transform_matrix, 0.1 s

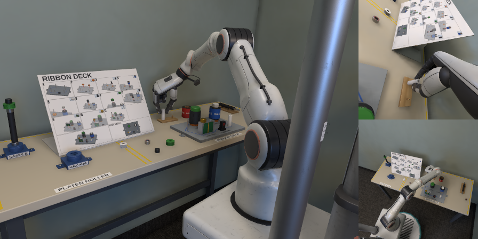R 762 -256 59, 25 -14 -96, 49 87 0, 3, tips 22 47 177, 23 80 179, 9 62 94, -14 58 83, -30 58 75. Base. Camera -204 604 450, 67 -67 -32, -70 -71 5
matrix: -0.834 0.495 0.246 0.762 0.474 0.869 -0.140 -0.256 -0.283 0.000 -0.959 0.059; gripper: 0.003; thumb: 0.022 0.047 0.177; index: 0.023 0.080 0.179; middle: 0.009 0.062 0.094; ring: -0.014 0.058 0.083; little: -0.030 0.058 0.075
base: 0.000 0.000 0.000

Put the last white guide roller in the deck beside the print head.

matrix: -0.834 0.494 0.246 0.760 0.474 0.869 -0.140 -0.256 -0.283 0.000 -0.959 0.077; gripper: 0.000; thumb: 0.023 0.059 0.174; index: 0.025 0.067 0.174; middle: 0.009 0.062 0.090; ring: -0.015 0.059 0.080; little: -0.030 0.059 0.072
